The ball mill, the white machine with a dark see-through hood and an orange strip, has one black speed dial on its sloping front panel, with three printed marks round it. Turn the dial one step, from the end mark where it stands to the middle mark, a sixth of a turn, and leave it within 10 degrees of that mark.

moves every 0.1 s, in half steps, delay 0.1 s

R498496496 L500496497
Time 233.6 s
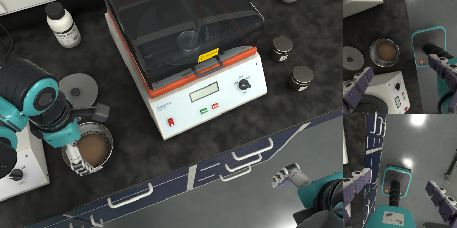C566 R553632258500600500535500406116e475556186 L450655301500600500535500406116e400541225

L516502500503502503500
L542508506507504504500
R500498497 L574518514512508507500
L603524522518512510500
L624530529520514511500
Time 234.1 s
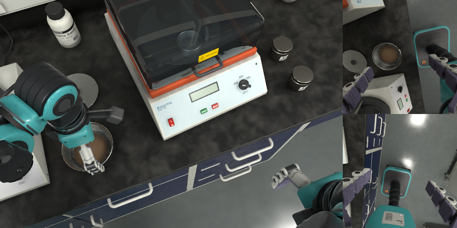C566 R553632258500600500535500406116e475556186 L457657302497600504532505405116e402540230

L632532531521514512500
L636534533521514512500
L633532536522516511486
L633532539522516511500
R497496497 L632532543522516511473
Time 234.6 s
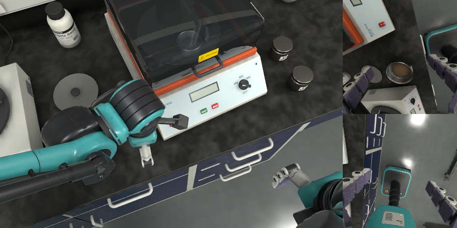C566 R553632258500600500535500406116e475556186 L487665311488597522520524405104e427544250

L633534546524516512500
L631534548524516512486
L630534549524516512500
L629534554522514511484
R498496496 L627534557522514511500
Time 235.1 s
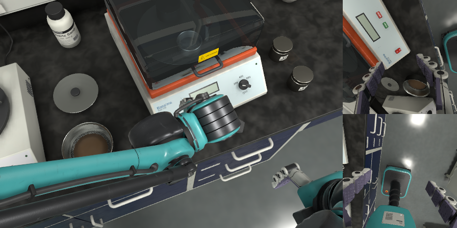C566 R553632258500600500535500406116e474556186 L514673321482591538507540409064e451556258

L624536560524516512484
L623538564524516512500
L621538567524516512484
L617540572524516512500
L613542577523516513500
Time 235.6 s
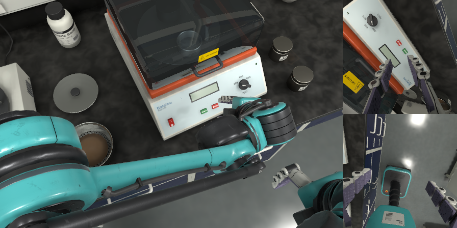C566 R553632258500600500535500406116e474556186 L537680333479583552495552415035e468571263

L605542578521516512500
L593540576521514509500
L574534568519512508500
L553526556516510505500
L531516538510508503500
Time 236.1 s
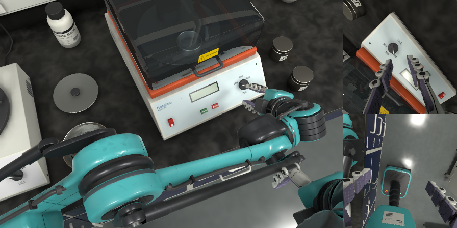C566 R553632258500600500535500406116e474555186 L557689349478573565482562424035e482597268

hold
hold
hold
hold
hold
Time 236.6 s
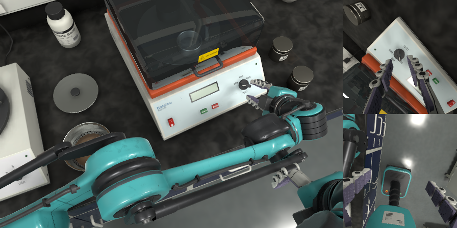C566 R553632258500600500535500406116e474555186 L560691352479571568479565426035e485605270

hold
hold
L498492496
hold
hold
L500494497
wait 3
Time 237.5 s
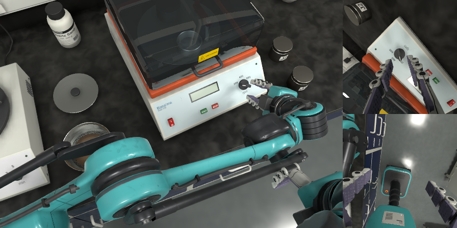C566 R553632258500600500535500406116e474555186 L560691352479571568479565426035e484604270

L495504509
L492516519502498501500
L490524528
L490528531
L490528528
L490524525
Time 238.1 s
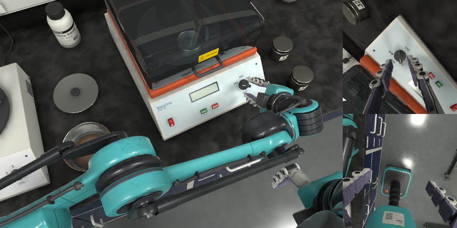C566 R553632258500600500535500406116e474555186 L559695357478570568480565427035e485610272

L491518521
L494512513
hold
L497500500
hold
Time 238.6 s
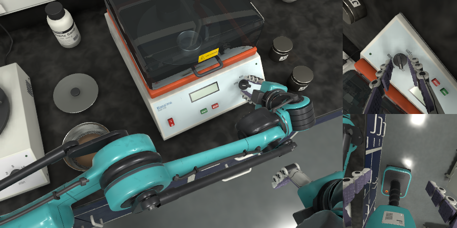C566 R553632258500600500535500406116e474555186 L558699361478570568480565427035e485613274

L498496499500500500465
hold
hold
hold
hold
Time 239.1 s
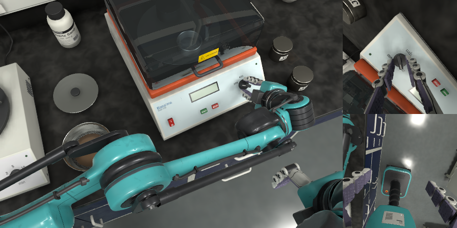C566 R553632258500600500535500406116e474555186 L558699361478570568480565426008e485613274

hold
L498494496498506506500
L498494496495520519500
L498494496489538535500
L498494496484554554500
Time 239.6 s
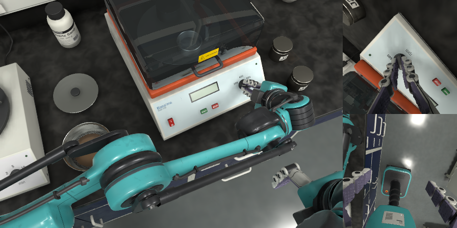C566 R553632258500600500535500406116e474555186 L558699361478570567472562426009e485613274

L498494496480568566500
L498494496479576573500
L498496496480574572500
L498496496482564563500
L498496496488550550500
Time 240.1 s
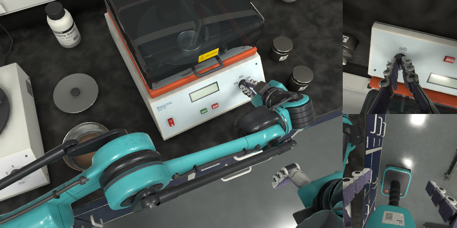C566 R553632258500600500535500406116e474555186 L558699361478571567420526446009e485613274

L498496496491534534500
L498496496496522520500
hold
hold
hold
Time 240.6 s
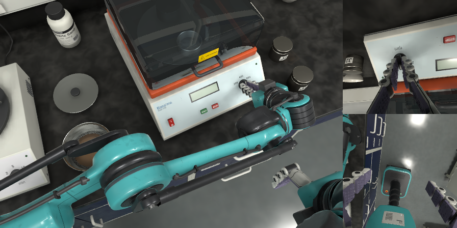C566 R553632258500600500535500406116e474555186 L558699361478571567408507463009e485613274

hold
L498496496503500500526
hold
hold
hold
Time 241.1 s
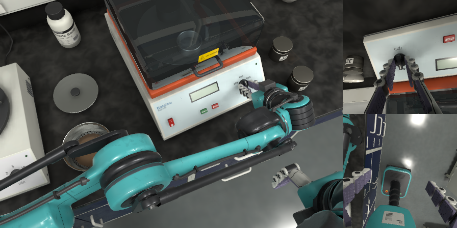C566 R553632258500600500535500406116e474555186 L558699361478570568407506463033e485613274

L500492497500500500523
L503480484
L509462466500500500540
L516440443501500498534
L521424427501500498540
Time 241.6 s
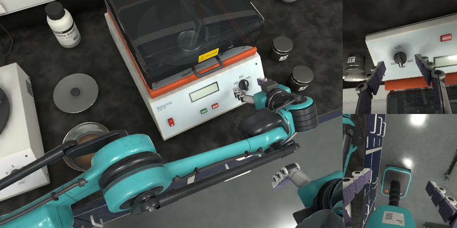C566 R553632258500600500535500406116e474555186 L559695357478570568407507463091e485609272

L520416421500500500525
L522418422
L518434437
L512450453
L506470474
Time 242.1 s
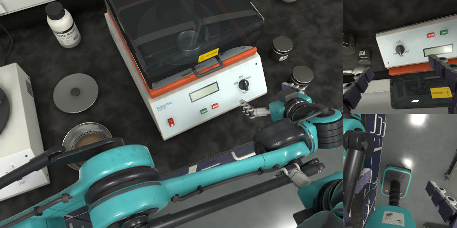C566 R553632258500600500535500406116e474556186 L563681343478570568407507463116e484598265

hold
hold
hold
hold
hold
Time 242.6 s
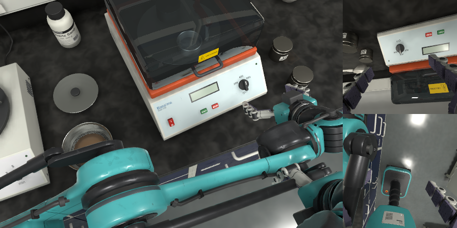C566 R553632258500600500535500406116e474555186 L564679342478570568407507463116e484597264

hold
L500496497
hold
hold
hold
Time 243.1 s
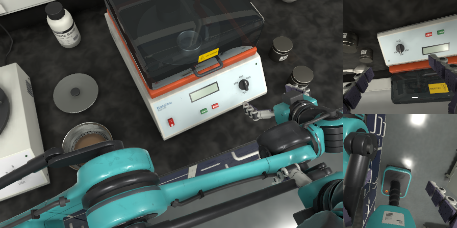C566 R553632258500600500535500406116e474555186 L564679342478570568407507463116e484597264

done
